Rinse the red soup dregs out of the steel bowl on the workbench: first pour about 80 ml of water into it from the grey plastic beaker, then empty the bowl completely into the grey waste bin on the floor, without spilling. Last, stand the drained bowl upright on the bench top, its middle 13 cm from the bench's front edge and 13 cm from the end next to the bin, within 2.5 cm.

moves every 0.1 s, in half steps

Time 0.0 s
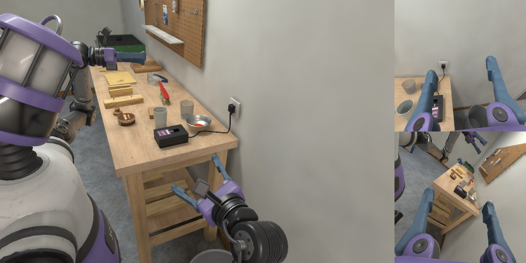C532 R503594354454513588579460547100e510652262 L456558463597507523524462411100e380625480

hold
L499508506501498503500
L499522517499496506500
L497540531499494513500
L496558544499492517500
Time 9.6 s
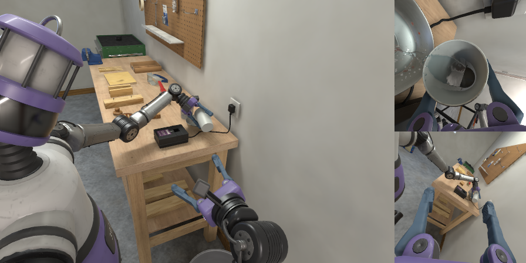C532 R503594354454513588579460547100e510652262 L518644506576551459553416493075e428635468

L500498500512500503500
L500498500520500504500
L501500498527500508500
L501500498531500509500
L500500500533500510500
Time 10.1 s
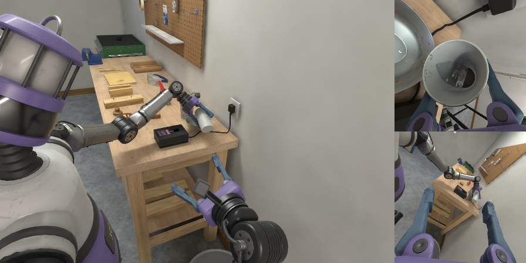C532 R503594354454513588579460547100e510652262 L518644506572563471558422476075e426637468

L499502502534500508500
L498504504534500508500
L493498506533500510500
L486490507531500509500
L470480513531500509500
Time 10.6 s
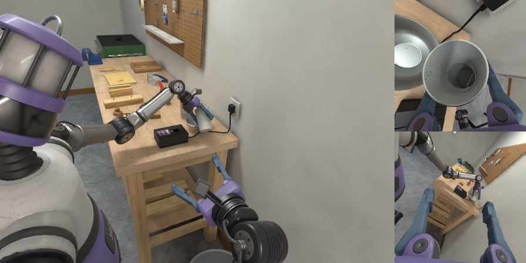C532 R503594354454513588579460547100e510652262 L517643507566575494565440453075e422638469

L452472520531500509500
L433468529529500508500e453500519
L418468534529498508500
L410476537531498509500
L407488538533498510500
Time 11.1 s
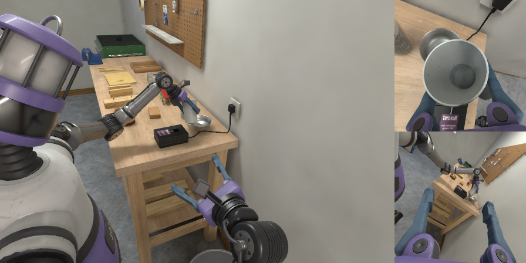C532 R503594354454513588579460547100e510652262 L497636515559579519570462439075e406638474

L406502540533500510500
L404512539533498510500
L407522538531498509500e398502499
L410530535528498510500e402504490
L418538534526498509500e407504483
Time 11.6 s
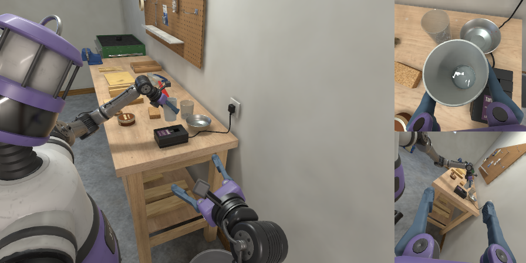C532 R503594354454513588579460547100e510652262 L471640525551574543573489433075e378639475

L425544531521500507500e421512476
L439548524513500506500e444524473
L456548516505498502500
L474542510
L488534503
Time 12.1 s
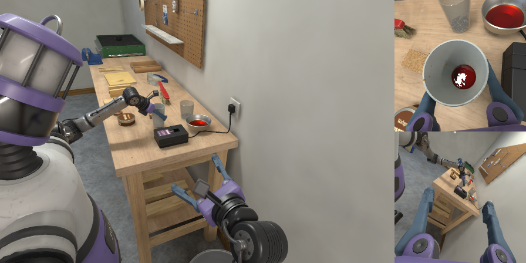C532 R503594354454513588579460547100e510652262 L456652530549570552573499432075e364644468

L496526500501500503500
L500518500
L500510500
hold
hold
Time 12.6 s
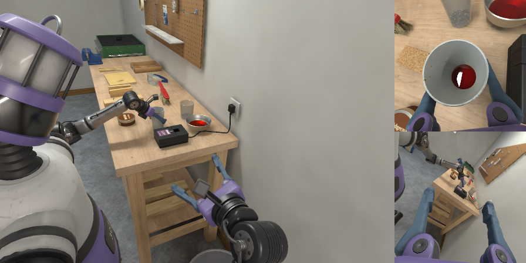C532 R503594354454513588579460547100e510652262 L456656531548571552573500432075e363646467

L501500498500500500525
hold
hold
hold
hold
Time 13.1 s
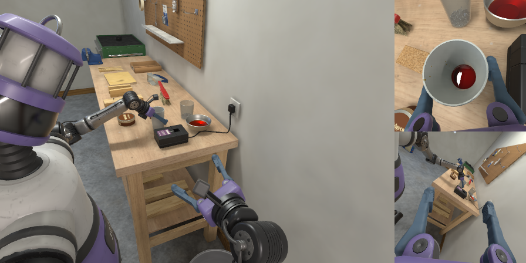C532 R503594354454513588579460547100e510652262 L456656530548571552573500432100e363646467

hold
L500498500
L500482500
L500462500
L502438501
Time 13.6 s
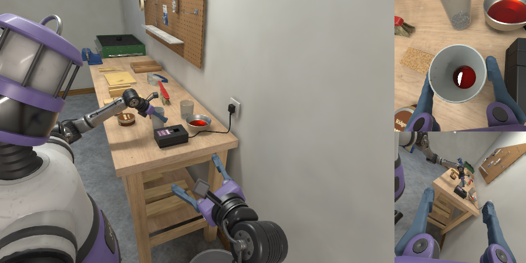C532 R503594354454513588579460547100e510652262 L456652530548571552573500432100e363644468

L504420502498498499500e515460526
L509418500492494499500e522454529
L516426498486492498500
L525442498477488497500
L529456498472484494460
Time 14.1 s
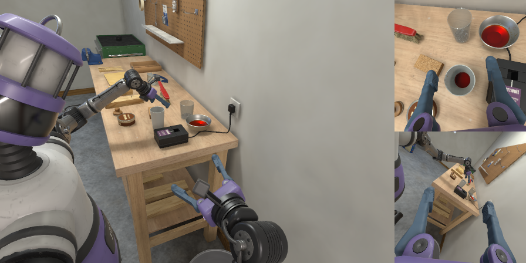C532 R503594354454513588579460547100e510652262 L459632530546575547578492438100e370630476

L531468498470482493460
L534476497470482493460
L537482496470482493460
L537486496470480493478
L537490496470480493500
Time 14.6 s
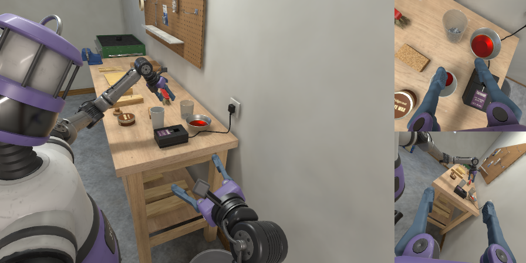C532 R503594354454513588579460547100e510652262 L469626530543584532586471459060e389627480

L537496496470482493500
L536504498470482493500
L536516498470482493500
L537534496470482493500
L534550497472482494500
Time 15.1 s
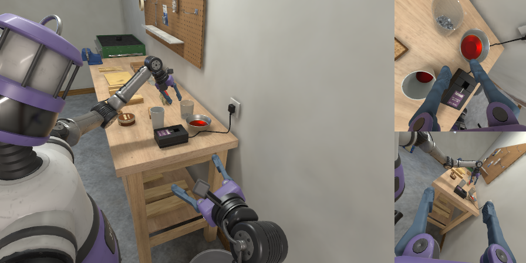C532 R503594354454513588579460547100e510652262 L479629529545588513589457485040e404626479

L529564498476484496500
L525570498477486497500
L518560499484490497500
L509546500492494499500
L504524500496498498500
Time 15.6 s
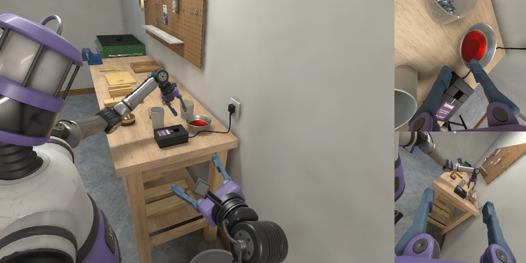C532 R503594354454513588579460547100e510652262 L485645529546589502588454503040e407631477

hold
hold
hold
L504510500
L511522500
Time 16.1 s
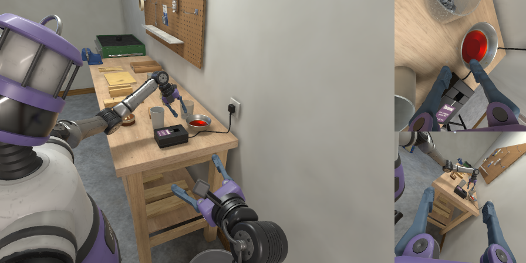C532 R503594354454513588579460547100e510652262 L485647528547588502588453504040e408632476

L518534499
L522540499
L524542500
L522540501
L517532501
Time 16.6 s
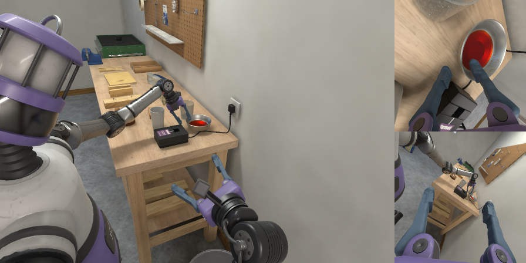C532 R503594354454513588579460547100e510652262 L491658528547588501588453504040e411635474

L513524501
L509518500
L506512501
L504506502
hold
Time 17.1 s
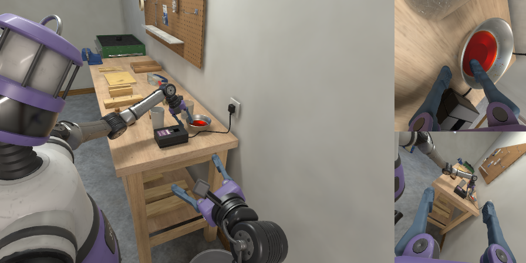C532 R503594354454513588579460547100e510652262 L494662529547588502588453504040e413635473

hold
L498500499500500500460
hold
L500500500
hold
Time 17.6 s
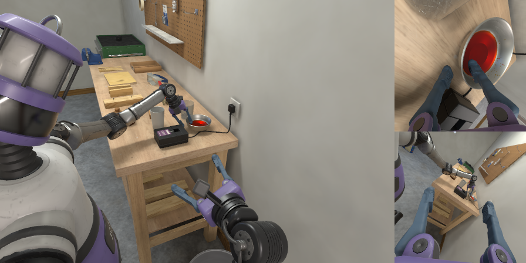C532 R503594354454513588579460547100e510652262 L493662529547588502588453504024e413636473

hold
hold
hold
hold
hold
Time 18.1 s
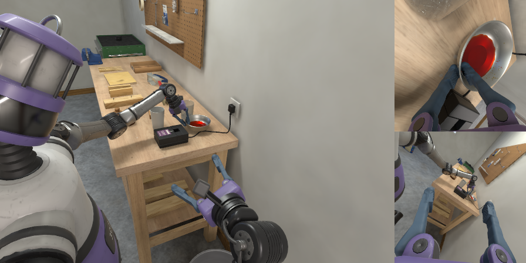C532 R503594354454513588579460547100e510652262 L494662529547588502588453504004e413635473

hold
hold
R500498500 L500498500
R500488500e500488500 L500488500e501494498
R500474500e500474500 L500472500e501478498
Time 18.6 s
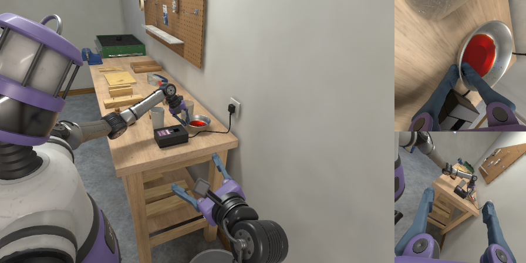C532 R503593354454513588579460547100e510650262 L493661529546589502589454504004e413635473

R498462499e500462500 L500458500e498464499
R498452499e504454502 L500446500e499458502
R500452500e505456502 L500448500e499458502
R501462498e500462500 L500458500e497464501
R500466500e498466499 L500464500e498466499
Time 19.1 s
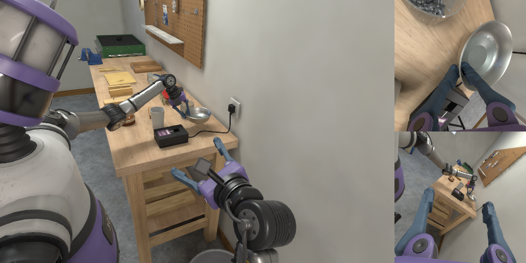C532 R503581354454513588579460547100e511639262 L493649529546589502589454504004e414624474

R500464500e498464499 L500462500e498464499
R500460500e500460500 L500458500501500498500e498462499
R500460500e500460500 L500458500e498462499
R498460499e500462500 L500460500e498462499
R500462500e498464499 L500462500e498462499
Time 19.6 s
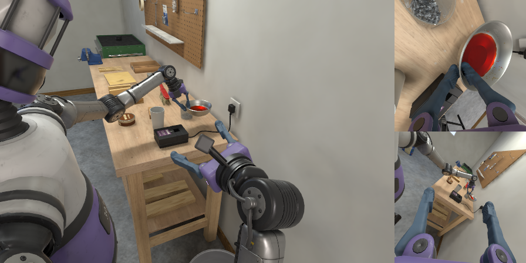C532 R503570354454513588579460547100e511628262 L493638529547588502588453503004e414613473

R501468498e495466498 L500466500e498462499
R501480498e493476497 L500476500e496472498
R498492499e495490498
hold
hold
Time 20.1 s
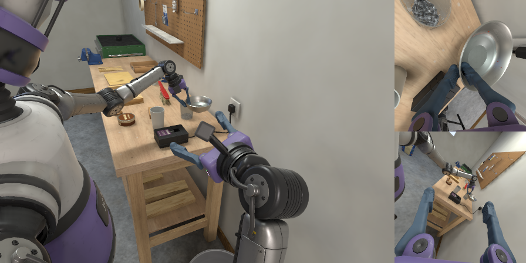C532 R503566354454513588579460547100e509623262 L493634529547588502588453503004e413607473

hold
hold
hold
hold
hold
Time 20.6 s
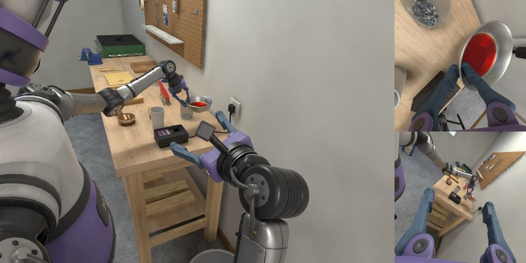C532 R503565354454513588579460547100e510623262 L494633529547588502588453503004e413607473

hold
hold
hold
hold
hold
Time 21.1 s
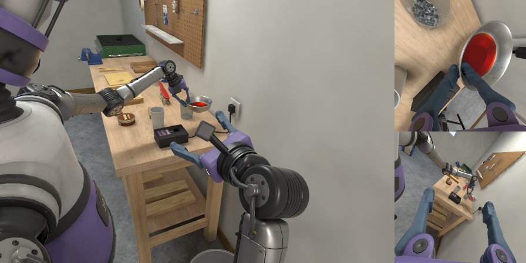C532 R503565354454513588579460547100e510623262 L494633529547588502588453503004e413607473

hold
hold
hold
hold
hold
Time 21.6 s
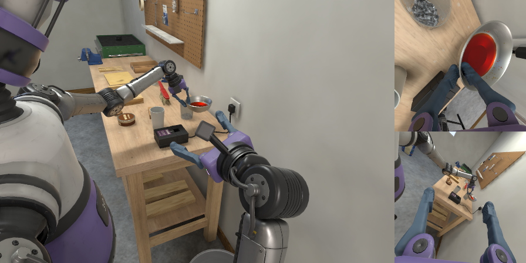C532 R503565354454513588579460547100e510623262 L493633529547588502588453503004e413607473

hold
hold
hold
L505500485501502498500
L510504467503506499500
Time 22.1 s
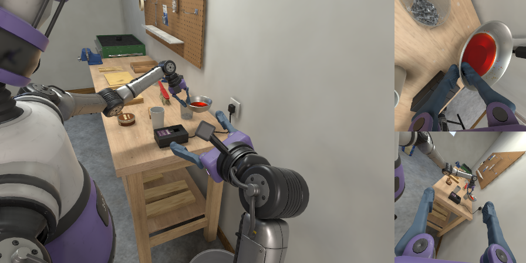C532 R503565354454513588579460547100e510623262 L494634527547588502588453503004e413608473

L514508454502512501500
L519510443502514501500
L525512428504516500500
L529516414506520501500
L530520406505522502500
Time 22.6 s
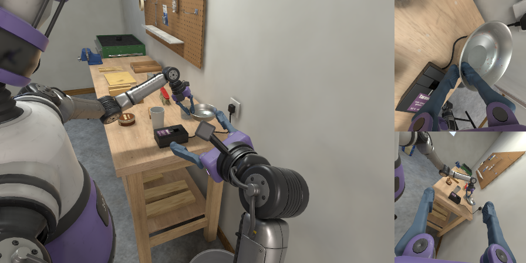C532 R503565354454513588579460547100e510623262 L500637510546589499588455488004e411615470

L530526406504524502500
L530532406504524502500
R500500500 L529536410504522502500
L528542412504520502500
L526548415504520500500
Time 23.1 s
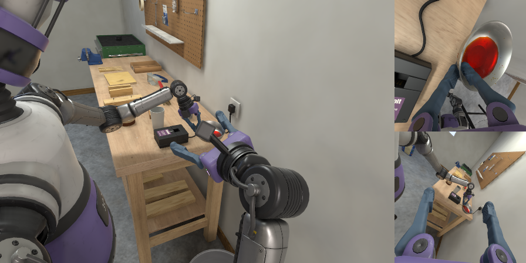C532 R503565354454513588579460547100e510623262 L509647484542590494585458467004e413623464

L526558422504520500500
L524564425504518502500
L522570429504516502500
L523574433503516499500e513532464
L521576437503516499500e514532463
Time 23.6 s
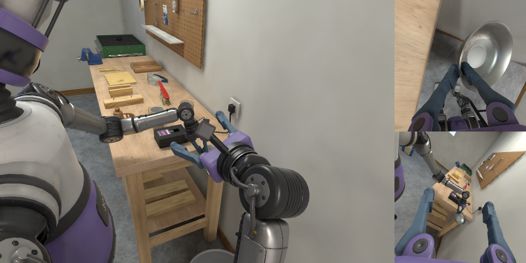C532 R503565354454513588579460547100e510623262 L516666464539591491578461451004e416631456

L518578440504514502500
L517582442504512502500
L519582443503512499500
L519584443503514499500
L518584444502514501500
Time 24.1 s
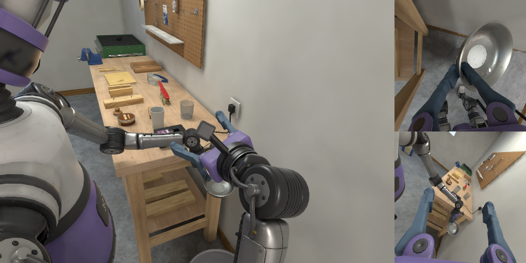C532 R503565354454513588579460547100e510623262 L521690447537592489572464440004e421638446

L518582444502514501500
L518582444504514500500
L517580446504512500500
L516574448503512499500
L513562455502510501500
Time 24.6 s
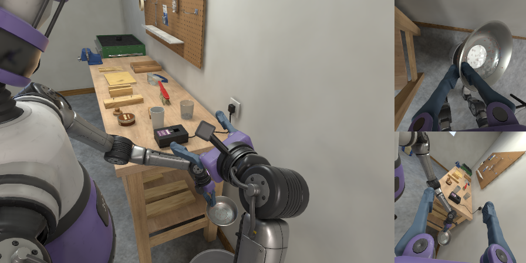C532 R503565354454513588579460547100e510623262 L526713432534593488564467430004e430640433

L512552464502508501500
L509540474501506498500
L507528479501504498500
L503512488500502500500
hold
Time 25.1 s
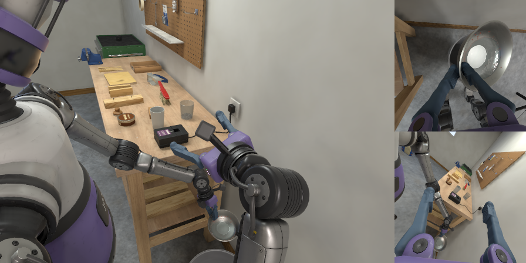C532 R503565354454513588579460547100e510623262 L529723425533594487560469427004e438639426

hold
hold
hold
hold
hold
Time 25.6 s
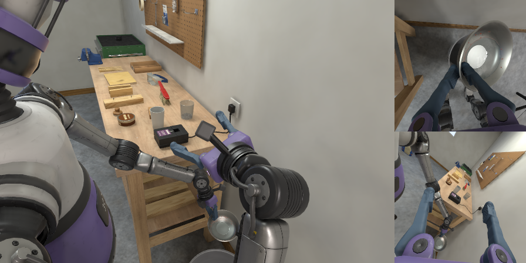C532 R503565354454513588579460547100e510623262 L528723425532594487560469427004e438639426

hold
hold
hold
hold
hold
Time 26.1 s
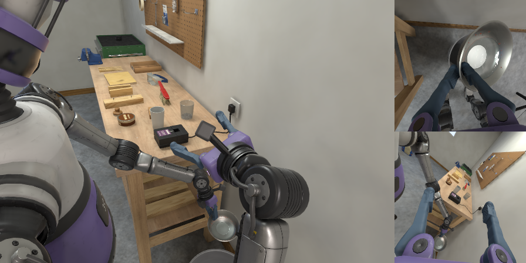C532 R503565354454513588579460547100e510623262 L528723425532594487560469427004e438639426

hold
hold
hold
hold
hold
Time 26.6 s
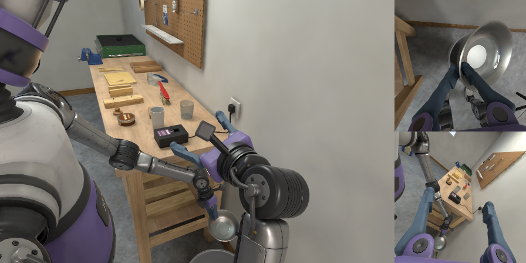C532 R503565354454513588579460547100e510623262 L528723425532594487560469427004e438639426

hold
hold
hold
hold
hold
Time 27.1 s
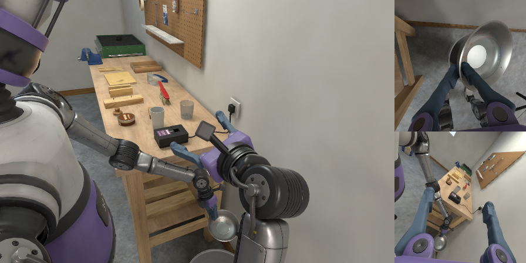C532 R503565354454513588579460547100e510623262 L528723425532594487560469427004e438639426

hold
hold
hold
hold
hold
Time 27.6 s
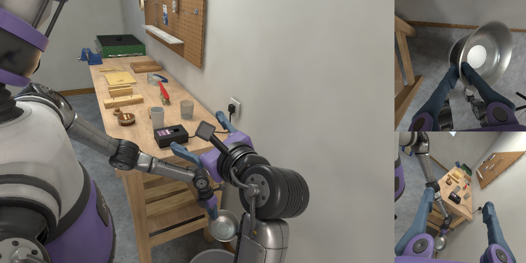C532 R503565354454513588579460547100e510623262 L528723425532594487560469427004e438639426

hold
hold
hold
hold
hold
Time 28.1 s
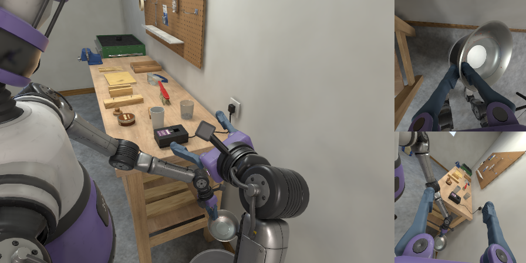C532 R503565354454513588579460547100e510623262 L528723425532594487560469427004e438639426

hold
hold
hold
hold
hold
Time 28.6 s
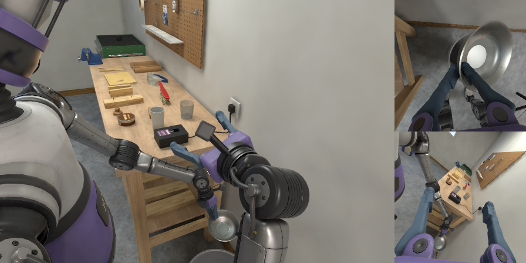C532 R503565354454513588579460547100e510623262 L528723425532594487560469427004e438639426

hold
hold
hold
hold
hold
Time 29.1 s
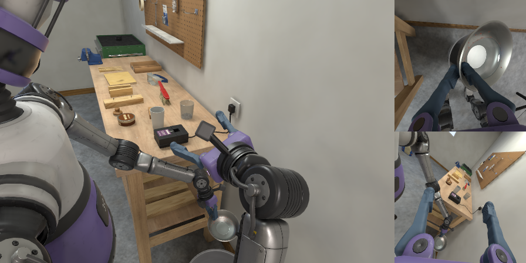C532 R503565354454513588579460547100e510623262 L528723425532594487560469427004e438639426

hold
hold
hold
hold
hold
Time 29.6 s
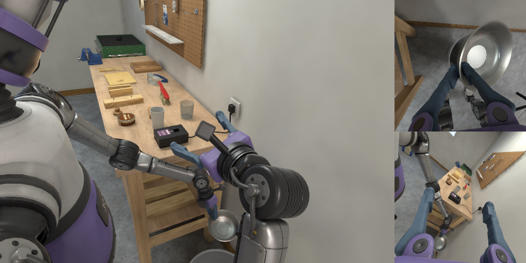C532 R503565354454513588579460547100e510623262 L528723425532594487560469427004e438639426

hold
L504496500503504499500
L508494501508506497500
L513490499514508497500
L515486500521512498500
